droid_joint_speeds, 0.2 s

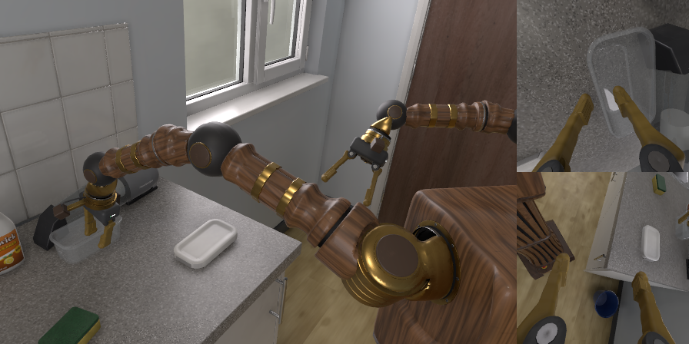R joints 107 7 81 81 138 61 -77, 404 141 182, -31 54 -79, 68 70 21, 100. L joints 123 43 -31 52 12 -46 -102, 446 733 55, 19 19 -96, 68 69 27, 34. Torso joints 419. Camera -372 520 677, 86 -18 -48, -17 -98 6

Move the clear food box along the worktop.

[0.00, 0.00, 0.00, 0.00, 0.00, 0.00, 0.00, 0.00, 0.00, 0.00, 0.00, 0.01, 0.00, 0.01, 0.00, 0.66, 0.000]
